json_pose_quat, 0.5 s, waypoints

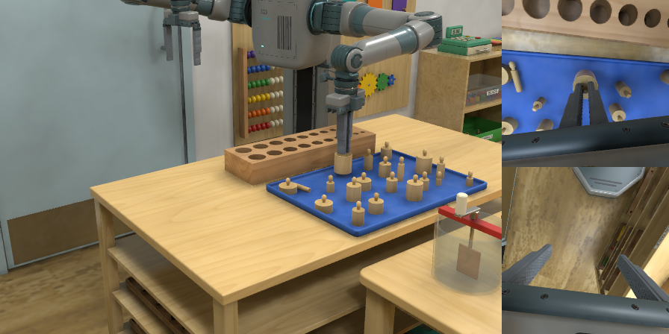R 511 -109 1017, 0 0 -100, 0 100 0, 128. L 552 587 848, 0 0 -100, -100 1 0, 11. Base. Camera 1993 1497 1432, -70 -62 -35, -66 76 -1
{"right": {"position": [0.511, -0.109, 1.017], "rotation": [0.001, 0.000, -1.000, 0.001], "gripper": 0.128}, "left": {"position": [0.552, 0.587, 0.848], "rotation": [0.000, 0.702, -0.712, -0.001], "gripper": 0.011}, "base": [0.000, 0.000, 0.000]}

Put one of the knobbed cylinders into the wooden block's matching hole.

{"right": {"rotation": [0.001, 0.000, -1.000, 0.000]}, "left": {"position": [0.580, 0.536, 0.936], "rotation": [0.000, 0.702, -0.713, -0.001], "gripper": 0.000}}
